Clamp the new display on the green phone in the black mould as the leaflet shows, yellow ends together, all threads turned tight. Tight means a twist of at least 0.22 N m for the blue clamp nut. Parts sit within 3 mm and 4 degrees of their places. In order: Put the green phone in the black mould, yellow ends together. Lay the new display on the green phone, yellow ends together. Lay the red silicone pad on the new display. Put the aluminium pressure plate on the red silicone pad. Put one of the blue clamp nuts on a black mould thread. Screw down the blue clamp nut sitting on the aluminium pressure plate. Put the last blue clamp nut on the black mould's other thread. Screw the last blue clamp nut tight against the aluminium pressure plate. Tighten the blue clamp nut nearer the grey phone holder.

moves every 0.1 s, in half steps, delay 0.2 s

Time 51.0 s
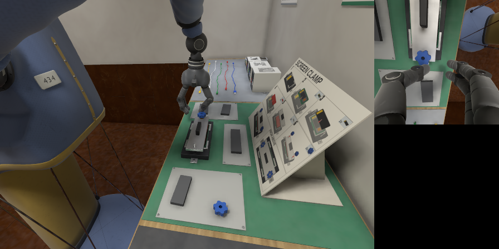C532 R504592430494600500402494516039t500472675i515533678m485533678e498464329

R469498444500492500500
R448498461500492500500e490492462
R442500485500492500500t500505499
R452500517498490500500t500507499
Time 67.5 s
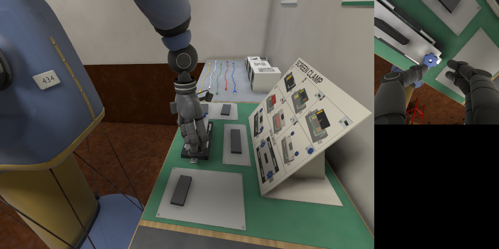C532 R498592372502600494541494409044t500467676i515533678m485533678e478454281

R494498516t500499500
Rt500501500
Rt500502500
hold
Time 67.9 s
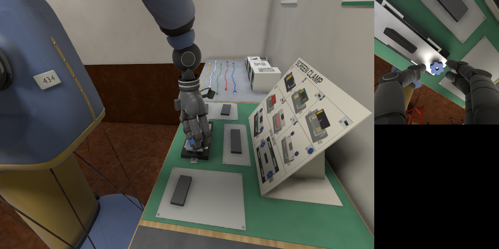C532 R500592376503600494543494410047t500464677i515533678m485533678e481454287

R498498504500496500500t500504500i500495500m500496500
R498500504500470500500t500512500i500487500m500489500
R496502502500448500500t500512500m500489500
R496502502500462500500t500512500i500488500m500489500
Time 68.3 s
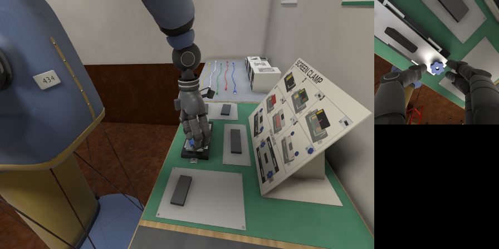C532 R500592376503600495547494412042t500467677i515531678m485531678e481454287

Rt500506500i500500499m500501500
Rt500504498i500494498m500498499
Rt500511495i500488495m500491497
Rt500518492i500481494m500484495
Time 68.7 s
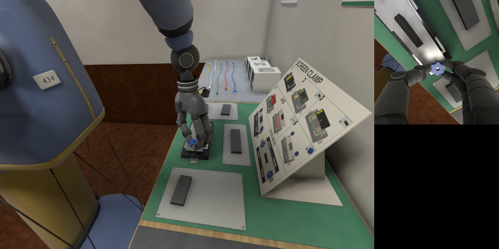C532 R500593376504600495565494424025t500477677i515525679m485525678e481454286

R498498502500506500500t500519491i500480493m500483494e498498500
R500496502500540500500i500480493e502502502
R500496504500576500500t500519492
R500496504500594500500m500485495
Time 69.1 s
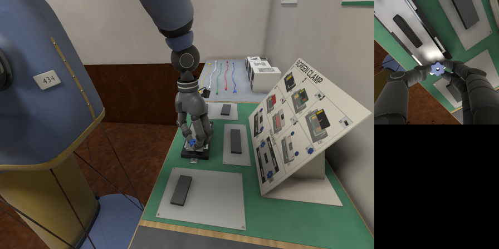C532 R500593376504600495561494421022t500479676i515523678m485522677e481454287

R500496504500598500500e506520494
R502496502500600500500
R500496502500598500500t500517493i500483494m500487496e504522488
R500496500500598500500t500513495i500486496m500490497
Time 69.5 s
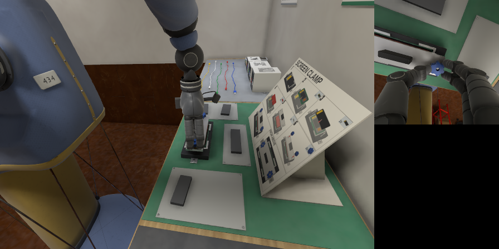C532 R500593377500600494496494400022t500479676i515523678m485522677e483457287

R500496500500598500500t500515495
R500496500500598500500t500517493i500484494m500489496e500526480
R500498500500598500500t500520492i500482494m500487496
R500498498500600500500t500521491e496524474
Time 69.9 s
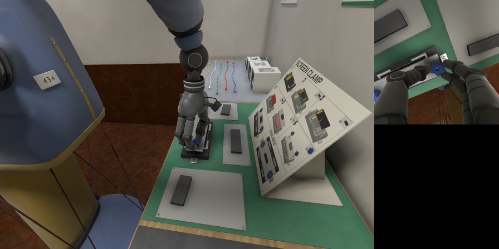C532 R500593376496600496431494428022t500478676i515523678m485521677e483462283

R500498496500594502500i500481493m500491497
R498498496498560502500
R498498496498524500500
hold
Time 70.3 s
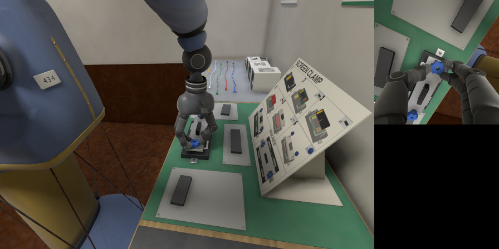C532 R501593377494600500401494487020t500478676i515523678m485518676e483466279

hold
R498496496t500511496i500490497m500496499
Rt500501500i500499500m500500501
R496494496t500499500i500501500m500501500
R496490496t500498500i500503500m500503500
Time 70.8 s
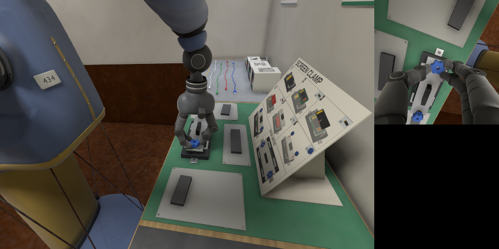C532 R501593377494600500401494491021t500477676i515524679m485518677e483467278

R498472500500500500500t500498499i500504499m500504499
R500454512500496500500t500494499i500508500m500509500
R506456544498492500500t500492500i500507500m500511501e508470538
R513472576498488500500t500493500i500505500m500509501e527476572
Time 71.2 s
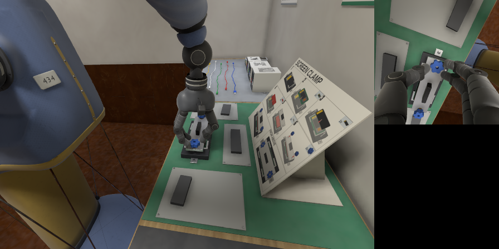C532 R501589376494600500401494491029t500473677i515527678m485522677e482466277

R517486596498486500500e537488586
R519494598500486500500m500503500e537498588
R517498596500488498500e535502588
R517498596500488498500e533504588
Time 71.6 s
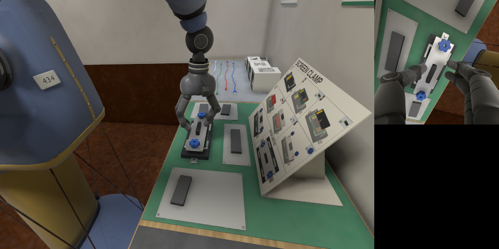C532 R504584393494600498402494483044t500466676i515533678m485532678e486460291

R517498598500488498500e529502590
R515502594500488498500e525506586
R513520580502488500500e523516574
R509538556502490500500e521528554
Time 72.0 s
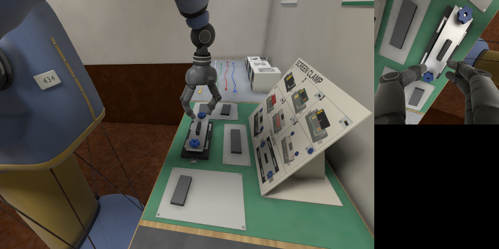C532 R508584413494600497404494474045t500466676i515533678m485533678e493460312

R506542530
R500532510
R498516502
hold
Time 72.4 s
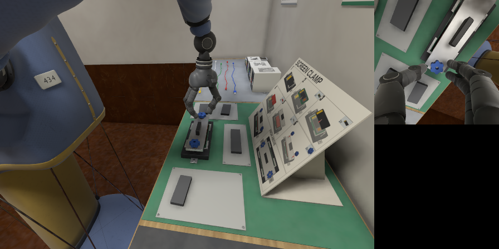C532 R510592423494600497405494468045t500466676i515533678m485533678e498464325

hold
Rt500504500i500495499m500497500
Rt500511500i500487499m500489500
Rt500511500i500488500
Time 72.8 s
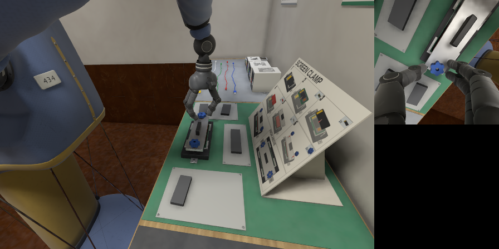C532 R510593423494600498405494468045t500466676i515533678m485533678e499466325

Rt500512500i500488500m500489500
Rt500500499i500500499m500501500
Rt500505497i500496497m500498498
R498498502t500511495i500492496m500493497
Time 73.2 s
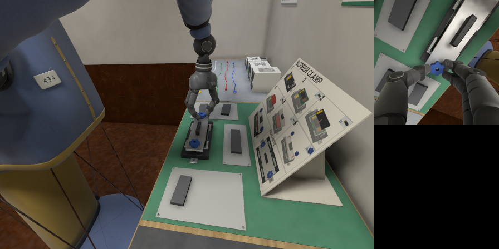C532 R510593423495600498405494468025t500476677i515523679m485523678e498466325

R498496502500506498500i500490497m500492497
R498496502500540498500t500512496i500489497m500491497
R498496500500576500500t500512496
R498496500500592502500t500514495i500487496m500490497e508534472
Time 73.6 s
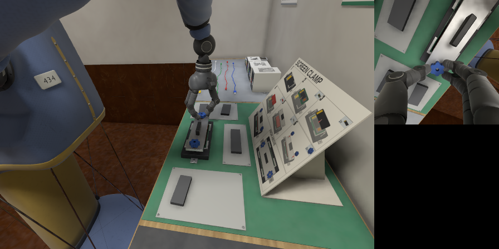C532 R510593423495600498404495474024t500477675i515523677m485523677e499466325

R498496500500596500500t500513496i500489497m500491498
R496496500498596500500t500514495i500488496m500490497
R496496500500596500500t500516494i500486496m500489497e506534474
R496498500500598500500t500519492i500485495m500488496
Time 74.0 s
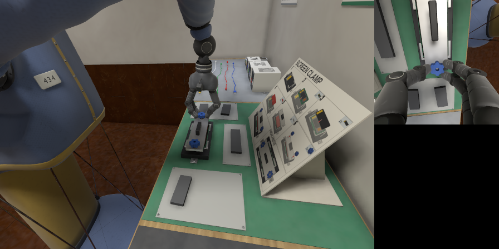C532 R510593423495600502408495540023t500477676i515523678m485522677e500472319

R496498500500598500500
R494498500500598502500e504530482
R494498500500596502500
R494498502500596500500e504524490
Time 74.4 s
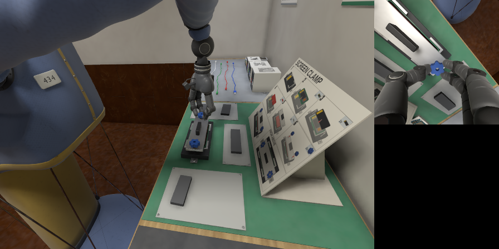C532 R510593423498600505457495590022t500477676i515523678m485520677e501479314

R492498502500590500500
R492498504500558500500i500483494m500493498
R494498504500524500500m500490497
Rm500487496
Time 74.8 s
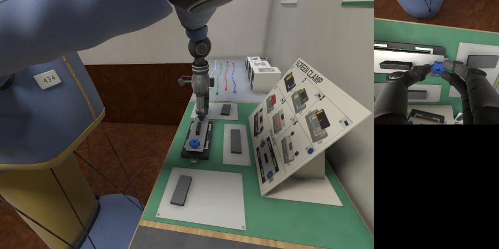C532 R509593422501600506521494598023t500477676i515523678m485522677e502484312

hold
R498498506500504502500e498492502
R498498506500528502500e492462510
R496498506500554500500e486436518
